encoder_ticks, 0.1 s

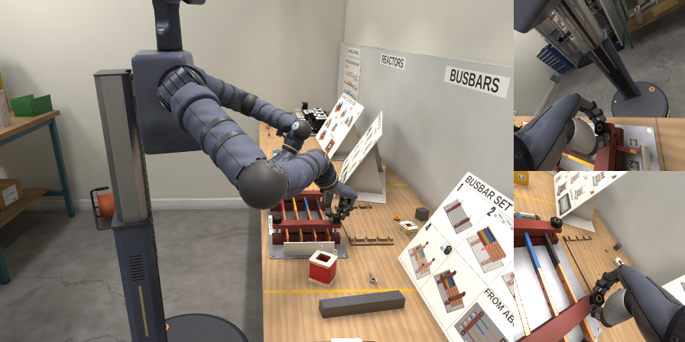R joints 39 61 -64 116 36 -53 44, 483 -230 941, -1 0 -100, 95 31 0, 22, tips 15 28 124, 24 65 126, 6 66 125, -10 43 56, -22 42 51. L joints 63 22 -87 92 102 -85 -95, 366 26 941, 0 -1 -100, 95 32 0, 20, tips 16 -29 124, 24 -63 125, 6 -64 125, -10 -42 56, -22 -42 51. Torso joints 819. Base. Camera 22 -1133 1464, 22 91 -36, 97 -24 -1
2491,2747,1317,3373,2458,1450,2545,22,15,28,124,24,65,126,6,66,125,-10,43,56,-22,42,51,2769,2299,1054,3095,3211,1081,969,20,16,-29,124,24,-63,125,6,-64,125,-10,-42,56,-22,-42,51,819,0,0,2048

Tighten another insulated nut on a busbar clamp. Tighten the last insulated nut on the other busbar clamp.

2442,2674,1362,3406,2294,1223,2828,7,17,42,120,22,55,123,6,59,123,-10,43,56,-21,41,51,2796,2215,1019,3036,3200,949,771,5,15,-44,119,23,-55,123,6,-55,122,-10,-42,56,-22,-42,51,819,0,0,2048
